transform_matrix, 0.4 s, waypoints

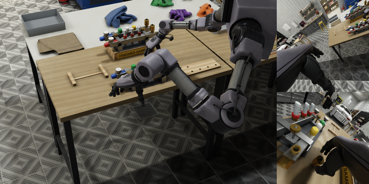R 452 -522 64, 0 0 -100, 86 50 0, 46, tips 15 17 124, 23 77 126, 5 78 126, -11 40 66, -27 38 59. L 480 400 458, 0 0 -100, -82 57 0, 96, tips 15 12 123, 26 -105 124, 5 -106 125, -16 -106 122, -40 -102 103. Base. Camera 334 1490 1335, 8 -79 -61, -99 -10 -1
right matrix: -0.503 0.864 -0.001 0.452 0.864 0.503 -0.001 -0.522 -0.001 -0.001 -1.000 0.064; gripper: 0.046; thumb: 0.015 0.017 0.124; index: 0.023 0.077 0.126; middle: 0.005 0.078 0.126; ring: -0.011 0.040 0.066; little: -0.027 0.038 0.059
left matrix: -0.573 -0.820 -0.002 0.480 -0.820 0.573 -0.003 0.400 0.003 0.000 -1.000 0.458; gripper: 0.096; thumb: 0.015 0.012 0.123; index: 0.026 -0.105 0.124; middle: 0.005 -0.106 0.125; ring: -0.016 -0.106 0.122; little: -0.040 -0.102 0.103
base: 0.000 0.000 0.000

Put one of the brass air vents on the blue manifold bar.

right matrix: -0.500 0.866 -0.005 0.451 0.866 0.500 0.003 -0.521 0.005 -0.003 -1.000 0.040; gripper: 0.033; thumb: 0.015 0.024 0.124; index: 0.022 0.070 0.126; middle: 0.005 0.071 0.125
left matrix: -0.573 -0.820 -0.002 0.480 -0.820 0.573 -0.003 0.400 0.004 0.000 -1.000 0.458
